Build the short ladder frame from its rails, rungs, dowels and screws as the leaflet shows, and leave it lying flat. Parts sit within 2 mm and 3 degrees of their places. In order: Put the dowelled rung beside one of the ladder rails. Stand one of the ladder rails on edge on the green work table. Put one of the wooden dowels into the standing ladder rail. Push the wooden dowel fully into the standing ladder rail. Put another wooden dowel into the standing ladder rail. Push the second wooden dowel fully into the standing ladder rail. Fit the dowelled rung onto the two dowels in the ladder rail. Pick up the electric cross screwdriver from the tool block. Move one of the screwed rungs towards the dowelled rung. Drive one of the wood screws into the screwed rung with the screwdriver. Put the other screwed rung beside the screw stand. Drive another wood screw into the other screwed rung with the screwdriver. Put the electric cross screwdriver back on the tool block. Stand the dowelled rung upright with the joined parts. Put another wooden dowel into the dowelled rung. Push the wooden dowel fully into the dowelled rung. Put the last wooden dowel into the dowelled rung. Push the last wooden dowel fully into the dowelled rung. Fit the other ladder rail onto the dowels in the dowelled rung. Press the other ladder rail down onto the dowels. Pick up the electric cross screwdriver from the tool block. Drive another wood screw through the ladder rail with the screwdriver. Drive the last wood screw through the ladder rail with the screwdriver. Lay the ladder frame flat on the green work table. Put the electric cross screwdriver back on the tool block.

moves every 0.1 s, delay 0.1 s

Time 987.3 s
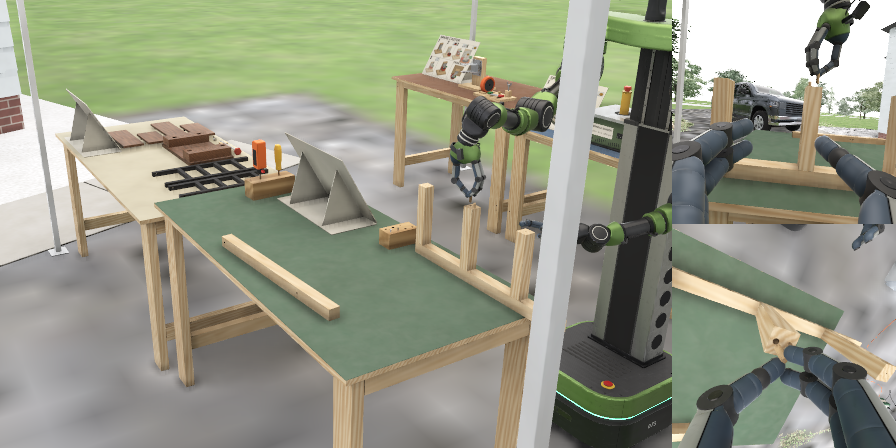C522 R601679765517596478584475452000t500492645i512508647m488503644e660637835 L654712778420474446444500583059t500539645i512462647m488462647e789706817

hold
hold
R501503501
R500507501
R500508501
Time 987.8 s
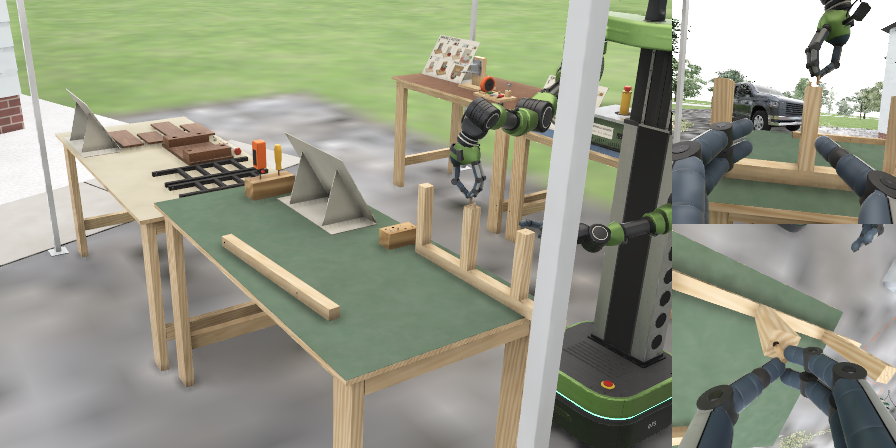C522 R601679765517596478584475452000t500492645i512508647m488503644e660637836 L654712778420474446444500583059t500539645i512462647m488462647e789706817

R501507501
R501504502
hold
hold
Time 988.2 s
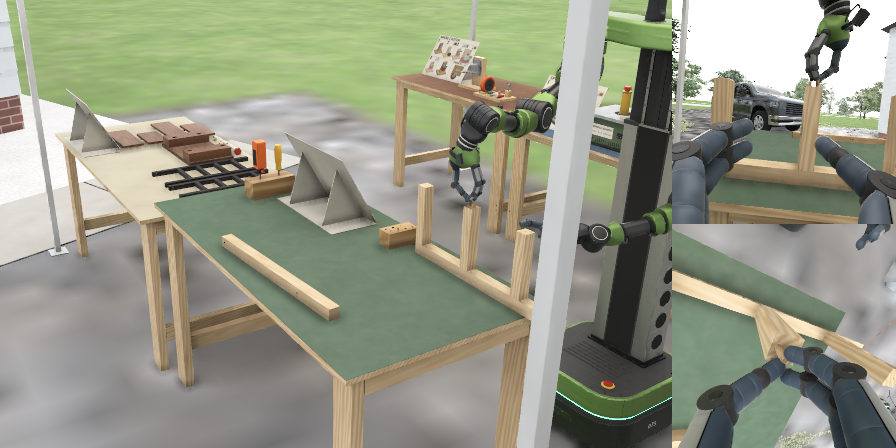C522 R601682765517596478584474452000t500493645i512508647m488503644e661638836 L654712778420474446444500583059t500539645i512462647m488462647e789706817

hold
R501502501
Rt500504498i500491496
R501502502t500501500i500497499m500499500
R501502502t500499500i500501500m500501500
Rt500498500i500502500m500502500
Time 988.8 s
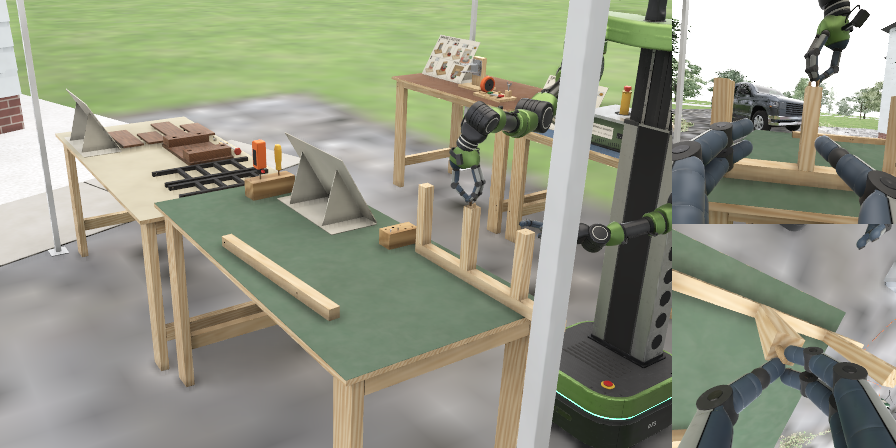C522 R601682765517596478584475452000t500492645i512510647m488503644e661638836 L654712778420474446444500583059t500539645i512462647m488462647e789706817

Rt500496500i500503500m500504500
Rt500496500i500504500m500505500
Rt500495500m500507501
Rt500496501m500507502
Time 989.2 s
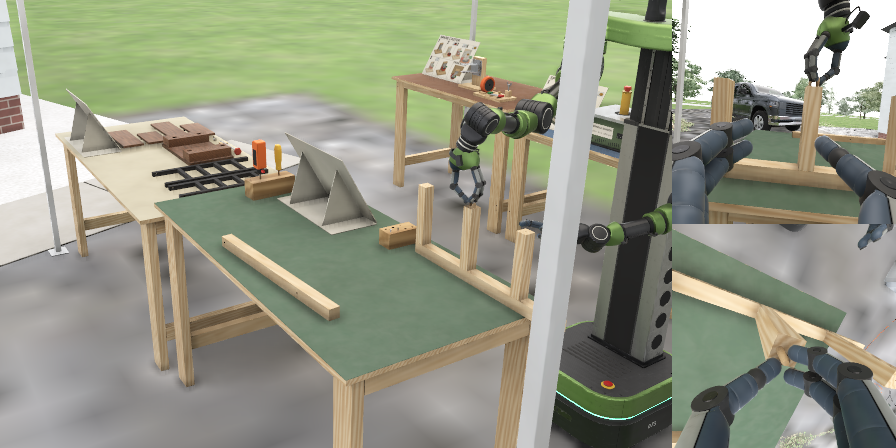C522 R601683765517596478584474452007t500487645i512514647m488508644e661638836 L654712778420474446444500583059t500539645i512462647m488462647e789706817

hold
Ri500500499m500504501
hold
hold
hold
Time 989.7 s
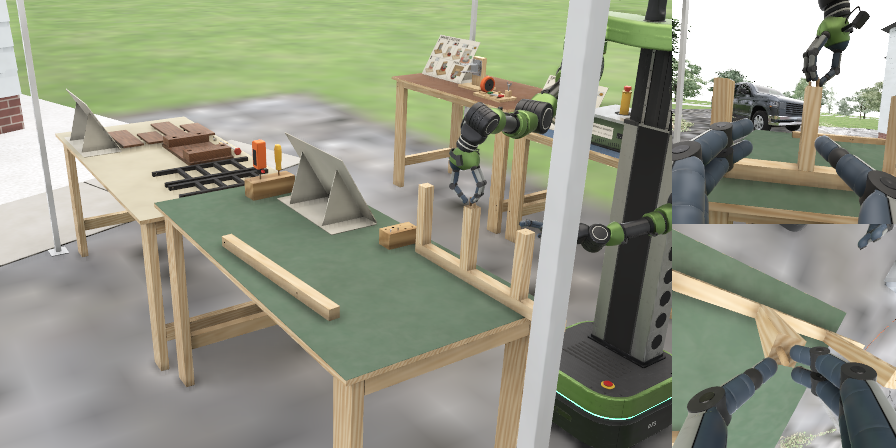C522 R601683765517596478584475452012t500485646i512514646m488514646e661638836 L654712778420474446444500583059t500539645i512462647m488462647e789706817

R501491501
R500483502
R494483503
R488490504
R489498503
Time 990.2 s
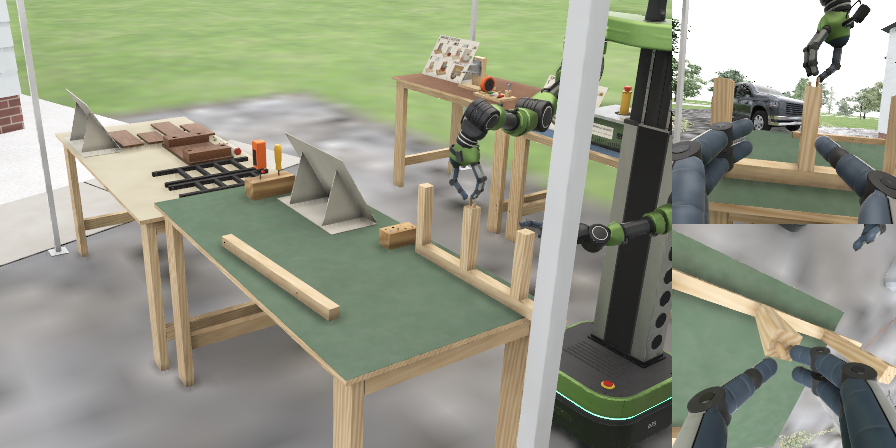C522 R600678766517596478584475452013t500485646i512514646m488514646e659634836 L654712778420474446444500583059t500539645i512462647m488462647e789706817

R494504502
R499508502
R501510502
R502513502
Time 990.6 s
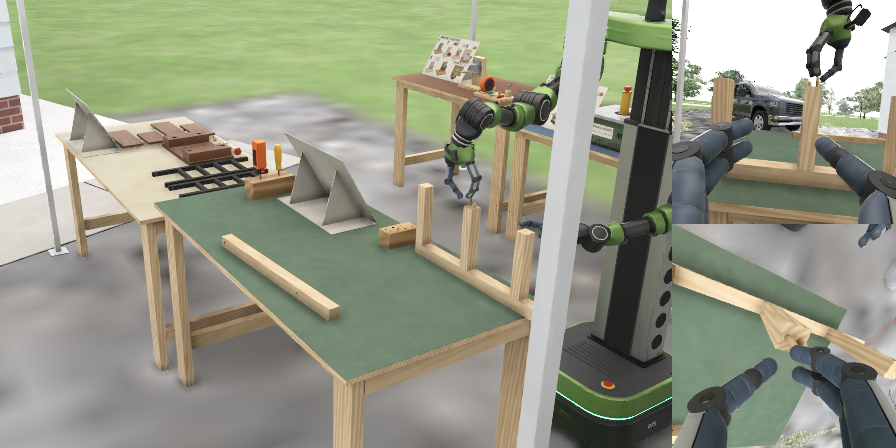C522 R597679766517596478584474452013t500485646i512515646m488514646e658632836 L654712778420474446444500583059t500539645i512462647m488462647e789706817

R502516501i500500501
R501518502
R501521502i500500502
R501523502i500500503
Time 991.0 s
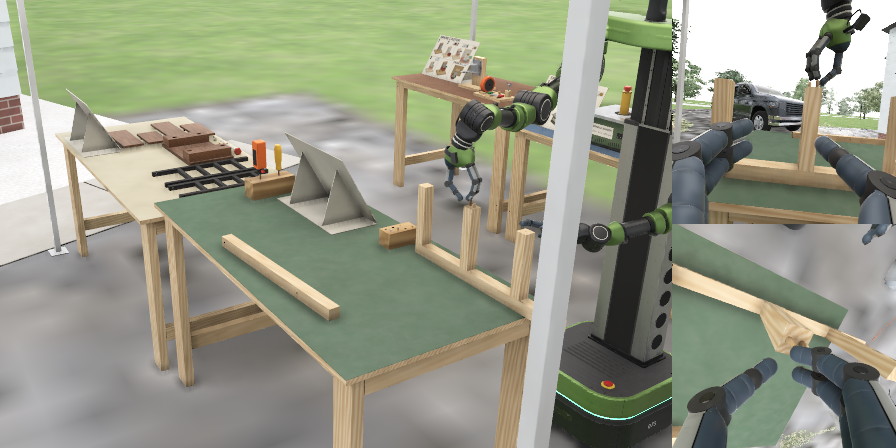C522 R598681766517596477584474452013t500485646i512515645m488514646e658631836 L654712778420474446444500583059t500539645i512462647m488462647e789706817

R501525502
R501524502501500500500
Ri500500504
hold
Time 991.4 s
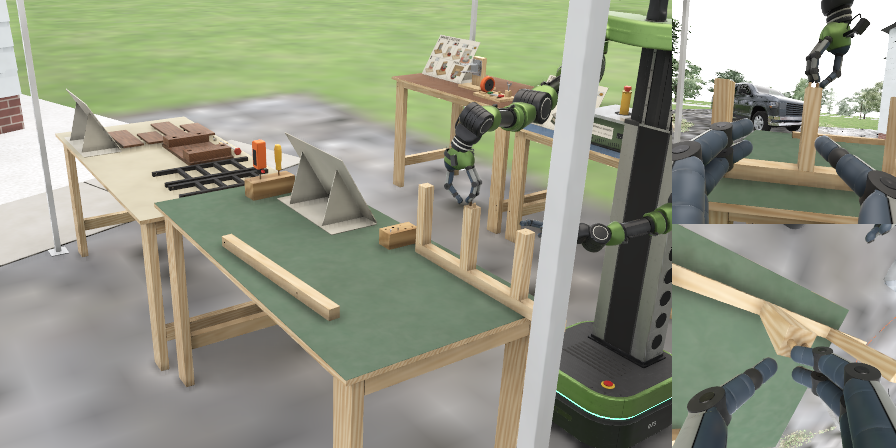C522 R598683766517596477584473453013t500485646i512515644m488514646e658630836 L654712778420474446444500583059t500539645i512462647m488462647e789706817

Ri500500505
hold
Ri500500506
hold
L500500501
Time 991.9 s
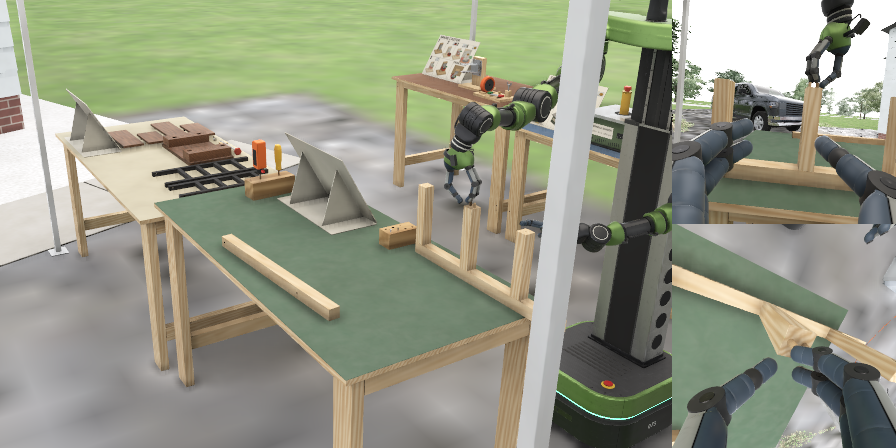C522 R598682766518596477584473453013t500485646i512515645m488514646e657630836 L654712778420474446444500583059t500539645i512462647m488462647e789706817

L506499509499501500500
R501523501 L513498520498502500500
Ri500501505 L524496533497504500500
L532495542496506500500
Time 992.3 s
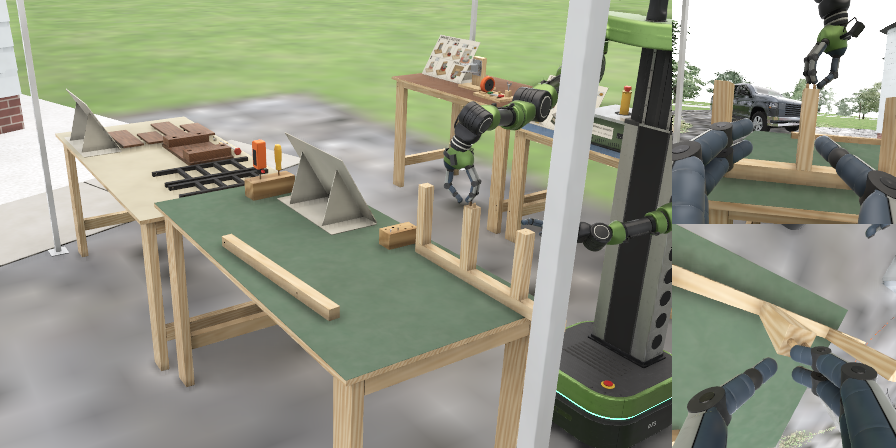C522 R597682766518596477584473453013t500485646i512515646m488514646e657629836 L657711782420473447445501584059t500539645i512462647m488462647e794705818

L537494546495507500500
L539494547494508500500
L540493547493509499500
L541493547493510499500
